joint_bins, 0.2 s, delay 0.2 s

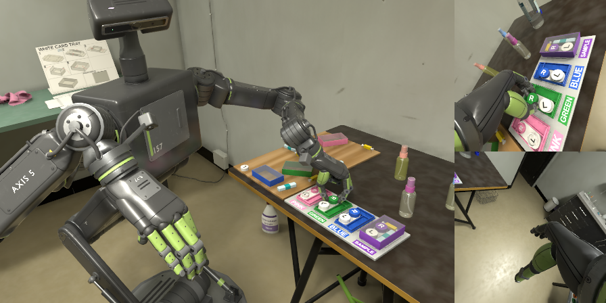R joints 46 75 -12 131 77 -98 43, 380 -328 249, 0 0 -100, 100 0 0, 96, tips 15 -12 123, 21 106 124, 4 106 125, -13 107 122, -28 104 102. L joints 60 50 -72 119 34 -93 88, 474 222 35, 0 0 -100, -91 -42 0, 21, tips 16 -29 124, 24 -65 125, 6 -65 125, -10 -43 56, -22 -42 50. Torso joints 300. Base. Camera 709 -628 620, -51 74 -44, 84 53 -8

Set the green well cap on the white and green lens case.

128 128 128 128 128 128 128 255 128 128 128 128 128 128 128 128 128 128 128 128 128 128 128 128 149 128 126 151 187 55 16 128 128 128 128 128 128 128 128 128 128 128 128 128 128 128 128 128 128 128
